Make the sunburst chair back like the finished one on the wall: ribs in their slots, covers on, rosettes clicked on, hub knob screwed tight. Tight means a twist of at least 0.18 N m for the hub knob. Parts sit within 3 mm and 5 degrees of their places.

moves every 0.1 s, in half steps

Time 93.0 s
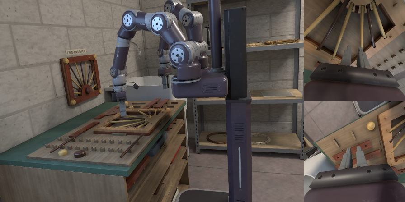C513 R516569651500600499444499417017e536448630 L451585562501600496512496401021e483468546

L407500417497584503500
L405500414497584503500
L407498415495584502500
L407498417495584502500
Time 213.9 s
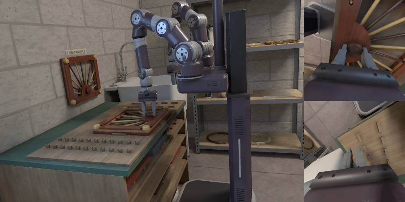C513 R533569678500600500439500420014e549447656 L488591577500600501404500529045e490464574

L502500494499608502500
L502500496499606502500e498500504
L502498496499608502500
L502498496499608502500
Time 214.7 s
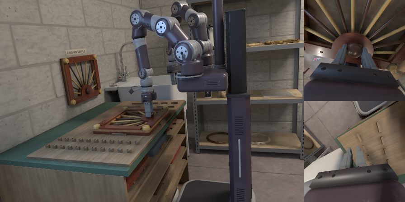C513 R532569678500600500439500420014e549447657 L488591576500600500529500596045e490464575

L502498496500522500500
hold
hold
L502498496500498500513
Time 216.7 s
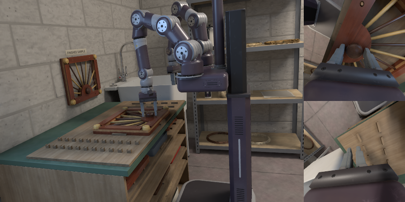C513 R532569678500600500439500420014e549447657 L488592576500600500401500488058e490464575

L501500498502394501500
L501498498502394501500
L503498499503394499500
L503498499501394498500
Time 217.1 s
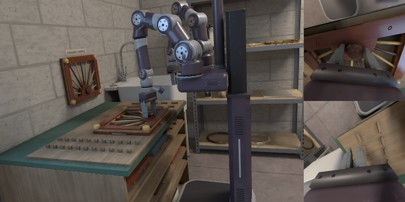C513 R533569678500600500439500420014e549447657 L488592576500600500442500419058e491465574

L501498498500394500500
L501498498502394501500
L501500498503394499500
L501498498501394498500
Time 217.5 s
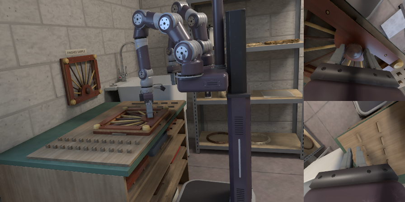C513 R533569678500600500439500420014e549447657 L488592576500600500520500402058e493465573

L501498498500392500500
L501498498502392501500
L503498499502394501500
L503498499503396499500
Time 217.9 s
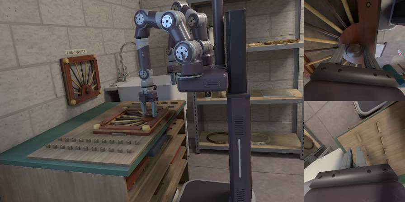C513 R533569678500600500439500420014e549447657 L488592576500600500586500449058e495465571

L501498498503394499500
L501498498500394500500
L501500498500394500500e496500505
L501500498500402500500e500502500
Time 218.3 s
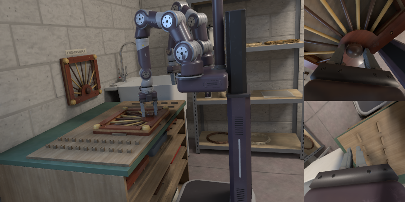C513 R532569678500600500439500420014e549447657 L488592576500600500596500528058e495465571

L501498498500442500500e501500498
L503498499500480500500e503500499
Le503502499
L501498498500502500460e501500498
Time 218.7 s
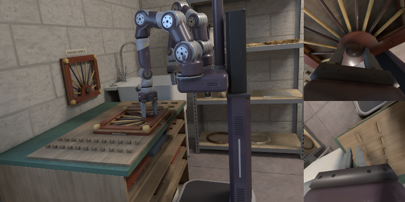C513 R533569678500600500439500420014e549448656 L488592576500600500590500544058e496465571

L501498498500502500460e501500498
L501500498500502500460e500502500
L501500498500500500490e500502500
L501500498500508500490e500502500
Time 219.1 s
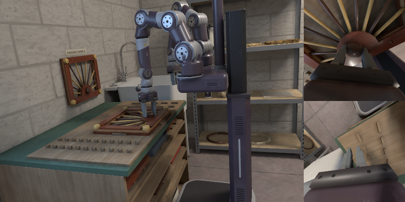C513 R533569678500600500439500420014e549447656 L488592576500600500590500543046e495465571

L501500498500544500490e500502500
L501500498500582500500e500500500
L501500498500600500500e500500500
L503500499500600500500e499500502
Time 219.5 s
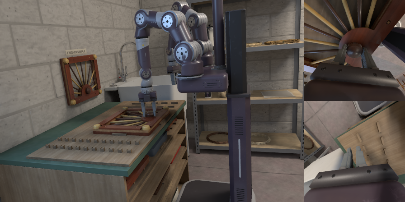C513 R532569678500600500439500420014e549448656 L488592576500600500598500483046e495465570

L503500499499602502500e498500504
L503500499499602502500
L503500499500602500500
L503500497500600500500
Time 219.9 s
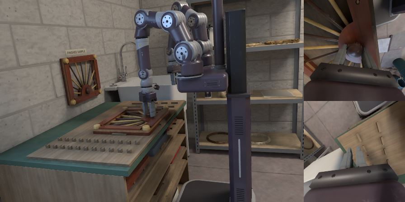C513 R532569678500600500439500420014e549447657 L487592576500600500557500418046e495465571

L503498497500602500500
L503498497500602500500
L503498497499600502500
L503498497500600500500
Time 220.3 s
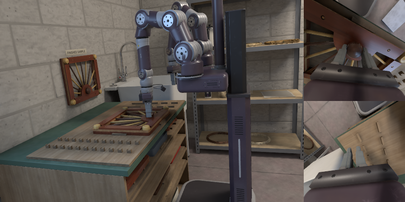C513 R533569678500600500439500421014e549447656 L487592576499600501483500401046e496465570

L504498495498602499500
L503498497498602499500
L502498496497600501500
L502498496497602501500
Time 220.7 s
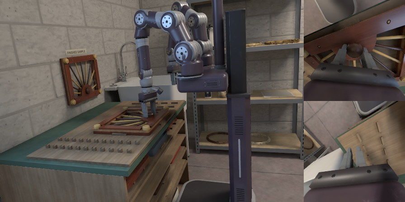C513 R532569678500600500439500420014e549447656 L488592577500600501418501443046e495465571

L502498496497600501500e507502499
L502498496497600501500e510502497
L500498496497600503500e510502497
L500498496498602504500e510502496
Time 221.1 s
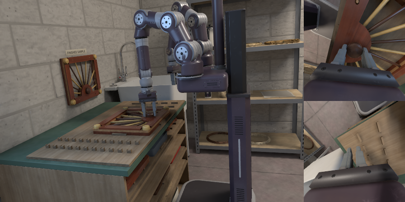C513 R533569678500600500439500420014e549447656 L488592577501600500402501518046e494465571

L500498496498600504500e509500495
L500498496498600504500e510502496
L500498496501600503500e509502495
L499498497501600503500e507500494
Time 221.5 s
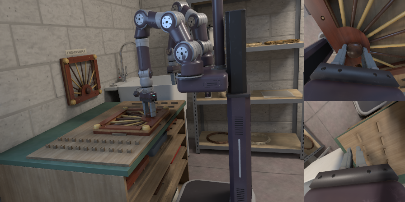C513 R533569678500600500439500420014e549447656 L488592576500600500443501582046e495465571

L497498497501600503500e506500496
L497498497501600503500e504500495
L497498497501600503500e504500495
L499498497502592501500e504500495
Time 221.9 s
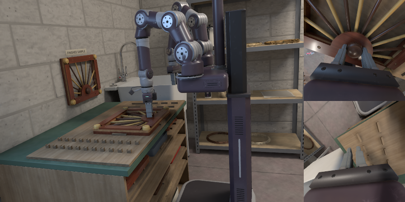C513 R533569678500600500439500420014e549448656 L488592576500600500517500599046e495465571

L499498497500556500500e502500496
L499498497500518500500e453494535
Le454494533
Le454494533
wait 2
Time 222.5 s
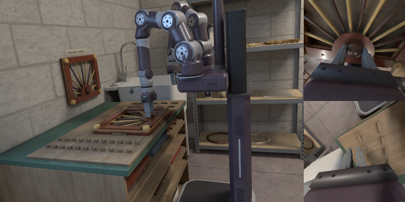C513 R533569678500600500439500420014e549447657 L488592576500600500533500594046e495465571

L498498499502500501512
hold
L499498497500498500500
hold
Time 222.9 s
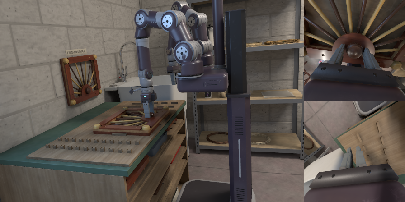C513 R532569678500600500439500420014e549447657 L488592576500600500533500594058e495465571

L501498498500496500500
L503500499500484500500
L503500499500468500500
L501500498502438501500
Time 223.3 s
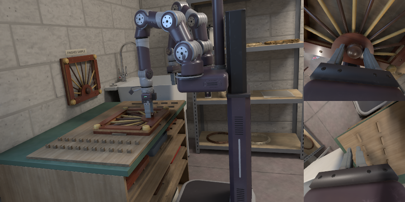C513 R532569678500600500439500420014e549447657 L488592576500600500515500599058e495465571

L501500498502408501500
L500498500500396500500
L501498498500396500500
L501498498502394501500
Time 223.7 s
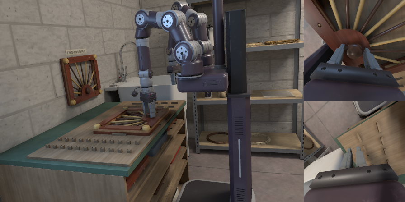C513 R532569678500600500439500420014e549447657 L488592576499600500440500580058e496465571

L501498498502396501500
L503500499501396498500
L501500498501398498500
L501500498500396500500
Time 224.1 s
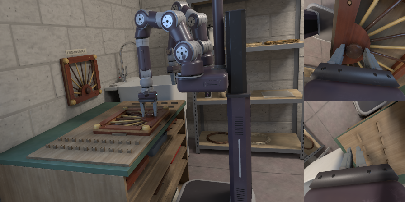C513 R532569678500600500439500420014e549447657 L487592576500600500401500512058e495465571

L501498498502396501500
L503498499502396501500
L501498498503398499500
L501498498503396499500
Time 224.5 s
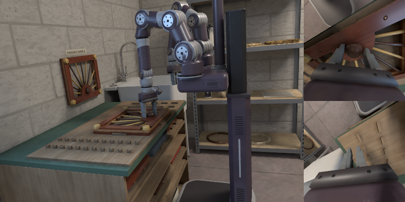C513 R533569678500600500439500420014e549447657 L488592576499600500424500436058e496465570

L501500498500396500500
L503500499500408500500
Re501500498 L503498499503416499500e494500504
L501498498503414499500
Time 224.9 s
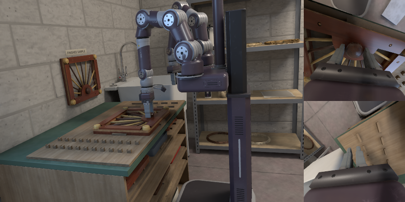C513 R533569678500600500439500420014e549447656 L488592576500600500485500401058e497465570

L501500498500406500500
L502500496500420500500
L501498498500460500500
L500498500500490500500
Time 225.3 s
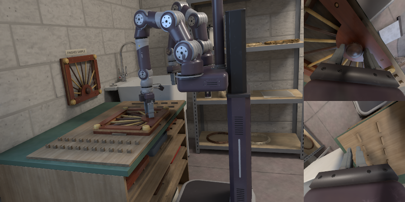C513 R532569678500600500439500420014e549447656 L488592576500600500531500405058e495465571

hold
L501500498500502500460
L501498498502502501460
L501498498502500501460
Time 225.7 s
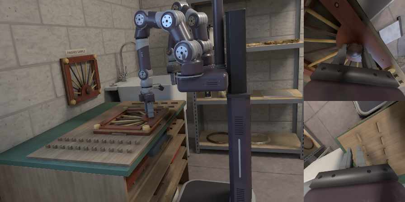C513 R532569678500600500439500420014e549447656 L488592576499600500530500405046e495465571

L503498499500500500490
L503498499500520500490
L501498498500562500490
L503498499500592500500e507500494
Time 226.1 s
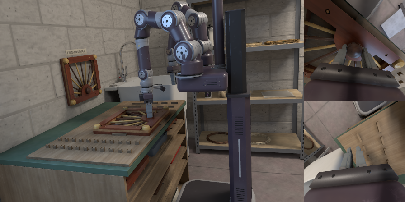C513 R532569678500600500439500420014e549447656 L488592576500600500499500400046e495465571

L501498498499596502500
L502498496499596502500
L502498496498600499500
L502498496498602499500
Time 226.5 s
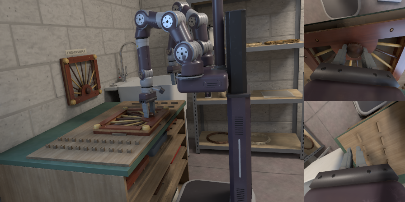C513 R533569678500600500439500421014e550448656 L488592576500600501431500428046e495466571

L502498496497604501500
L502498496497602501500
L500498496497600501500
L500498496497602501500
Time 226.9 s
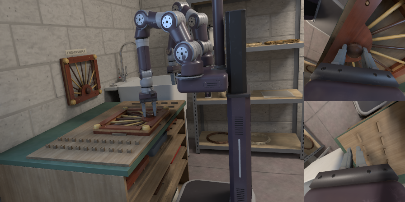C513 R533569678500600500439500420014e550448656 L488592576500600501400500499046e495466571

L500498496499600502500
L500498496499600502500
L500498496499600502500
L497496497499602502500
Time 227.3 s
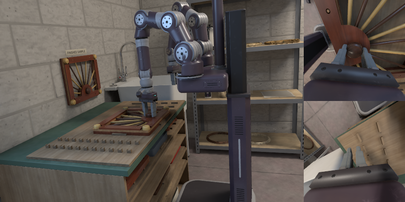C513 R533569678500600500439500420014e550448656 L488592576501600500428500570046e495466571

L497496497498600504500
L497496497498600504500
L497496497499602502500
L497496497499604502500
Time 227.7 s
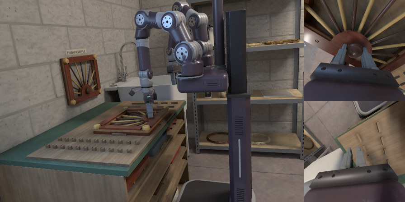C513 R533569678500600500439500420014e550448656 L488592576500600500499500600046e495466571

L497496497499600502500
L497496497499602502500
L498496499499602502500
L498496499499600502500
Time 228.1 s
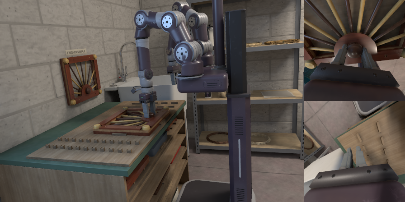C513 R532569678500600500439500420014e550448656 L488592576500600500570500572046e495466571

L498496499499600502500
L498496499499602502500
L498496499501602503500
L498496499501600503500
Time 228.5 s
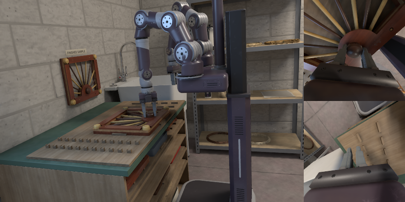C513 R532569678500600500439500420014e550448656 L488592576500600500600500500046e495466571

L500496500499598502500
L500496500499584502500
L500496500501544503500
hold
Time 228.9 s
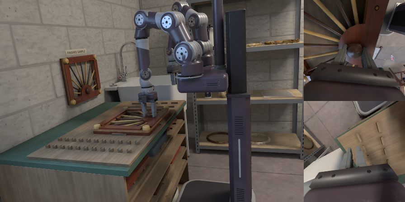C513 R532569678500600500439500420014e550448656 L488592576500600500588500453046e495466571

hold
L500496500502498501512
hold
hold
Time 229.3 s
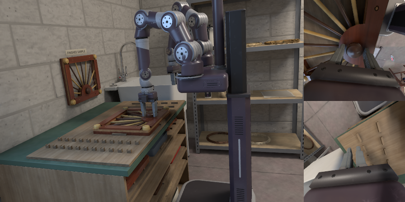C513 R533569678500600500439500420014e550448656 L488592576500600500589500454058e495465571

L501498498499488502500
L501500498500472500500
L501500498502446501500
L501500498502418501500
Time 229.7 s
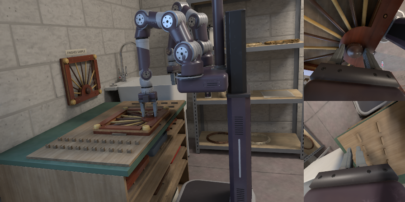C513 R532569678500600500439500420014e550448656 L488592576499600500599501484058e495466571

L501498498500404500500
L501498498500402500500
L502500501500400500500
L503500499502402501500
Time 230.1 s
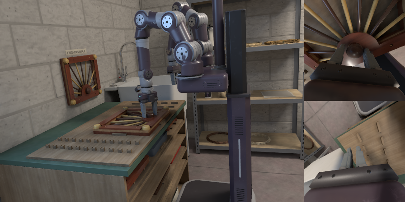C513 R532569678500600500439500420014e550448656 L488592576500600500582500558058e495466571

L501498498502402501500
L501498498500402500500
L501498498501402498500
L500498500502402501500
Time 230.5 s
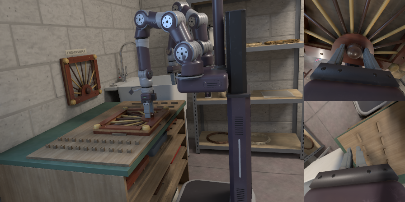C513 R532569678500600500439500420014e550448656 L487592576500600500518500598058e495466571

L501500498500404500500
L503498499500402500500
L501498498502402501500
L501500498502402501500
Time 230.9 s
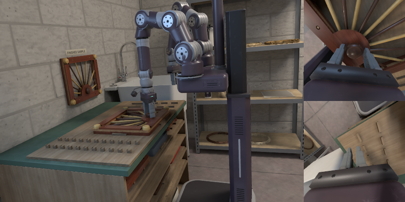C513 R532569678500600500439500420014e550448656 L487592576499600500445499583058e496466570

L501498498501402498500
L503498499501404498500
L501500498500402500500
L501500498500400500500
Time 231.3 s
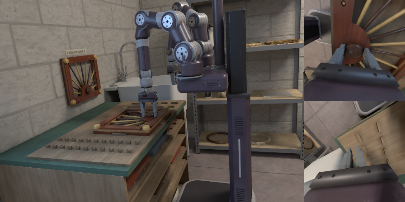C513 R532569678500600500439500420014e550448656 L488592576500600500402500522058e496466571

L501498498502402501500
L501498498502402501500
L503498499501402498500
L503500499501402498500
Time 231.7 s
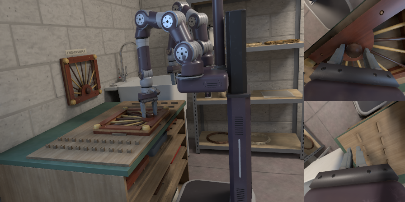C513 R533569678500600500439500420014e550448656 L488592576500600500415500448058e495466571

L501500498502402501500
L501498498502406501500
L502498496500438500500
L502500496500476500500
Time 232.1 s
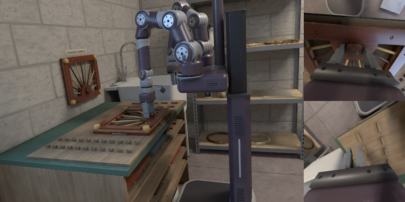C513 R533569678500600500439500420014e550448656 L488592576500600500457500410058e496466570

hold
L503498499500502500460
L503498499500502500460
L501498498500500500460
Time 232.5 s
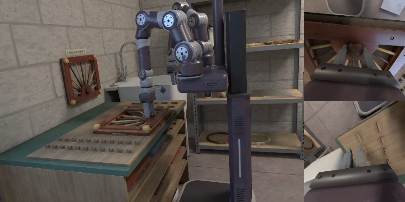C513 R533569678500600500439500420014e550448656 L488592576500600500457500410045e496466570

L501498498500500500490
L501498498500504500490
L501498498500536500490
L501498498500576500500
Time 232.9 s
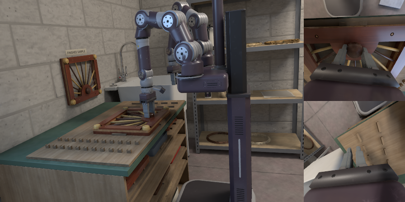C513 R532569678500600500439500420014e550448656 L488592576500600500440500420045e496466570

L501498498499598502500
L501498498499602502500
L501498498497602501500
L499498497497602501500
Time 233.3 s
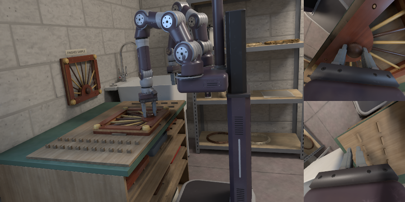C513 R532569678500600500439500420014e550448656 L488592576500600501401500486045e495466571

L499498497497602501500
L499498497499600502500
L499498497499602502500
L499498497498602504500
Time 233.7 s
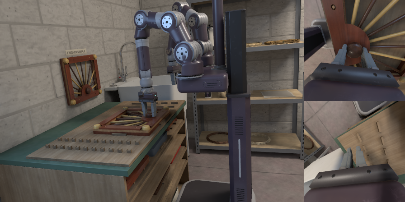C513 R533569678500600500439500420014e550448656 L488592576500600500420500560045e495466571

L499498497498602504500
L499498497499600502500
L499498497499600502500
L498498499499600502500
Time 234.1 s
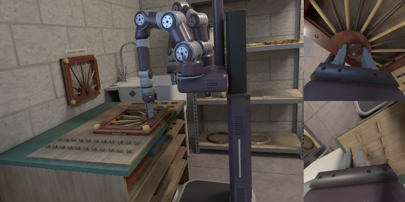C513 R533569678500600500439500420014e550448656 L488592576500600500486500599045e495466571

L498498499499602502500
L498498499499600502500
L498498499499600502500
L498498499499602502500
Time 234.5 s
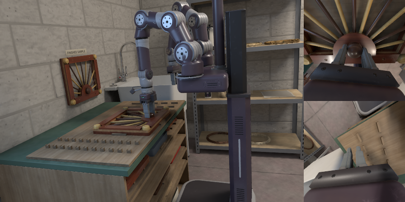C513 R533569678500600500439500420014e550448656 L488592576500600500560500580045e495466571

L498498499499602502500
L498498499499600502500
L500498500501600503500
L500498500501600503500
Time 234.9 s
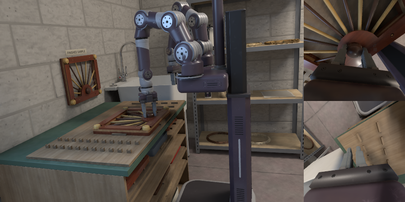C513 R532569678500600500439500420014e550448656 L488592576500600500599500514045e495466571

L500498500499600502500
L500498500499602502500
L500496500501602503500
L500496500501600503500
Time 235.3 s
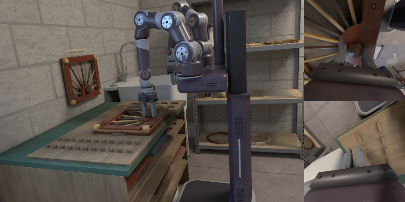C513 R532569678500600500439500420014e550448656 L488593576500600500580499440045e495466571

L500496500501600503500
L500496500501598503500
L501496498501566503500
hold
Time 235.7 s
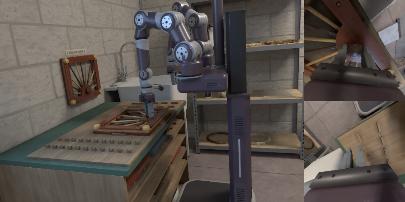C513 R533569678500600500439500421014e550448656 L488593576500600500533500406045e495466571

L503496499502502501500
hold
hold
L503496499500498500513
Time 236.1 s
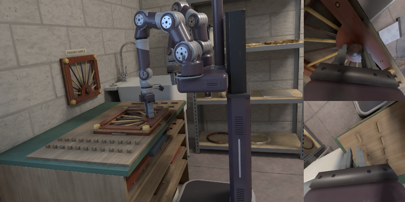C513 R532569678500600500439500420014e550448656 L488593576500600500532500405048e495466571

hold
hold
L498498499502486501500
L498502499502472501500
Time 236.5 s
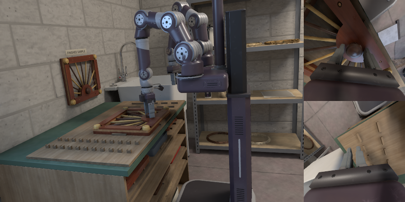C513 R533569678500600500439500420014e550448656 L488592576499600500539500408058e495466571

L500500500502444501500
L503498499502414501500
L501498498501400498500
L501498498501398498500
